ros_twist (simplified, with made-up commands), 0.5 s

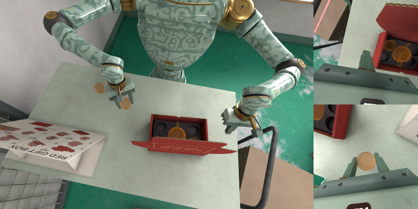R 480 -147 130, 18 14 -97, 64 -77 0, 50. L 507 317 152, 24 3 -97, 14 -99 0, 0. Base. Camera 754 41 771, -43 -7 -90, -22 97 4

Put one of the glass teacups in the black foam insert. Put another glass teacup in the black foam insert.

right_twist: {linear: {x: 0.121, y: 0.225, z: 0.021}, angular: {x: 0.03, y: -0.08, z: -0.63}}
right_gripper: {position: 0.040}
left_twist: {linear: {x: -0.049, y: 0.106, z: 0.013}, angular: {x: 0.00, y: -0.04, z: 0.00}}
left_gripper: {position: 0.000}
cmd_vel: {linear: {x: 0.000, y: 0.000}, angular: {z: 0.000}}
